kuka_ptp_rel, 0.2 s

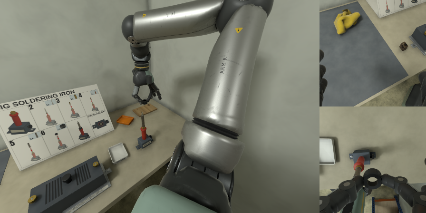R joints 10 144 -10 108 -73 50 -136, 353 -510 247, 1 -2 -100, -46 -89 1, 21, tips 0 -21 144, 23 78 145, 0 18 146, -23 78 145. L joints 88 65 -47 103 -83 21 168, 568 257 267, 42 -62 -67, -84 -53 -4, 126, tips 0 76 145, 23 -74 147, 0 -74 147, -23 -74 147. Torso joints 540. Base. Head -67 31. Camera 89 -82 510, 34 -79 -52, -92 -40 0

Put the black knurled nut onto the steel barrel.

R: PTP_REL {A1 3.30, A2 0.66, A3 3.50, A4 5.94, A5 0.18, A6 1.25, A7 -8.48}
R: GRIP(6.9)
L: PTP_REL {A1 -0.05, A2 -0.01, A3 -0.03, A4 -0.07, A5 0.03, A6 -0.01, A7 -0.07}
